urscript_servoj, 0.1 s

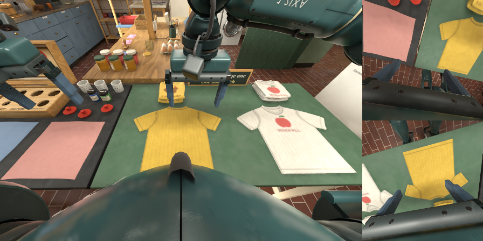R joints 108 23 -82 109 -69 98 -91, 351 -36 243, 0 0 -100, 0 100 0, 110. L joints -2 119 22 123 126 -85 43, 326 306 267, 5 -6 -100, 6 -100 7, 110. Torso joints 353. Base. Head 0 50. Camera 106 0 457, 64 0 -77, 0 -100 0
servoj([1.8889, 0.4012, -1.4355, 1.9110, -1.2047, 1.7086, -1.5850]) # right
rq_move(0) # right
servoj([-0.0280, 2.0822, 0.3912, 2.1462, 2.2065, -1.4845, 0.7425]) # left
rq_move(0) # left
set_torso([0.353])
set_base([0.000, 0.000, 0.0000])
set_head([-0.0009, 0.8720])

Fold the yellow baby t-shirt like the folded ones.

servoj([1.8892, 0.3999, -1.4359, 1.9107, -1.2046, 1.7090, -1.5840]) # right
servoj([0.0945, 1.9935, 0.2488, 2.1294, 2.1624, -1.4932, 0.6925]) # left
set_base([0.000, 0.000, -0.0001])
